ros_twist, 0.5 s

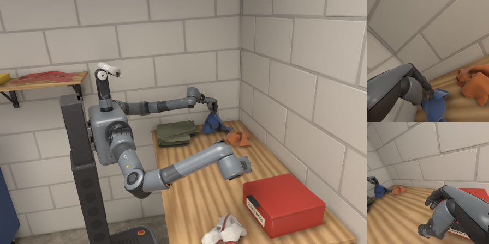R 457 -543 224, 0 77 -64, 100 0 1, 50, tips 17 13 123, 27 80 125, 6 80 124, -16 80 121. L 766 194 178, 29 2 -96, -95 -11 -29, 0, tips 15 -40 124, 23 -46 123, 6 -53 126, -13 -48 121. Base. Camera -80 -1425 844, 33 87 -37, 92 -38 -6

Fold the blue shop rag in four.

right_twist: {linear: {x: 0.000, y: 0.000, z: 0.000}, angular: {x: 0.00, y: 0.00, z: 0.00}}
right_gripper: {position: 0.050}
right_thumb: {thumb_x: 0.000, thumb_y: 0.000, thumb_z: 0.000}
right_index: {index_x: 0.000, index_y: 0.000, index_z: 0.000}
right_middle: {middle_x: 0.000, middle_y: 0.000, middle_z: 0.000}
right_ring: {ring_x: 0.000, ring_y: 0.000, ring_z: 0.000}
left_twist: {linear: {x: -0.042, y: -0.038, z: 0.208}, angular: {x: 0.01, y: -0.14, z: -0.30}}
left_gripper: {position: 0.000}
left_thumb: {thumb_x: 0.000, thumb_y: 0.000, thumb_z: 0.000}
left_index: {index_x: 0.000, index_y: 0.000, index_z: 0.000}
left_middle: {middle_x: 0.000, middle_y: 0.000, middle_z: 0.000}
left_ring: {ring_x: 0.000, ring_y: 0.000, ring_z: 0.000}
cmd_vel: {linear: {x: 0.000, y: 0.000}, angular: {z: 0.000}}
